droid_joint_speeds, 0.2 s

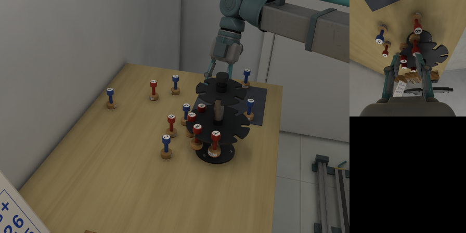R joints 35 87 115 115 24 -95 71, 641 -299 140, 11 41 -91, -96 26 0, 36. Torso joints 715. Base. Camera 526 562 664, 21 -79 -58, -96 -27 1

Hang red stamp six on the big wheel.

[-0.23, 0.00, 0.070, 0.070, 0.03, 0.10, 0.21, 0.62, 0.000, 0.000, 0.000, 0.00]
